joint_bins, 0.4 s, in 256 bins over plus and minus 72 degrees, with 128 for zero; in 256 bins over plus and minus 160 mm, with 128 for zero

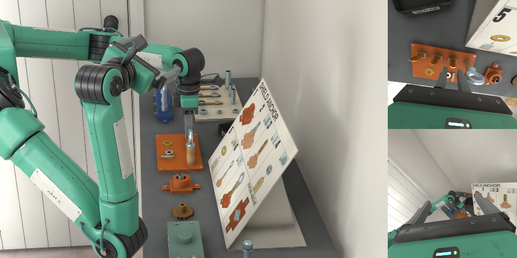R joints 38 34 41 135 -87 98 29, 415 -362 455, 75 65 -7, 57 -71 -42, 110. L joints 77 7 -77 77 -105 98 51, 618 -60 96, 0 -1 -100, -30 -95 1, 24. Torso joints 588. Camera -7 -1615 951, 34 82 -45, 92 -38 0

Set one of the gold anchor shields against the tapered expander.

128 128 128 128 128 128 128 255 126 128 127 127 127 126 127 55 128
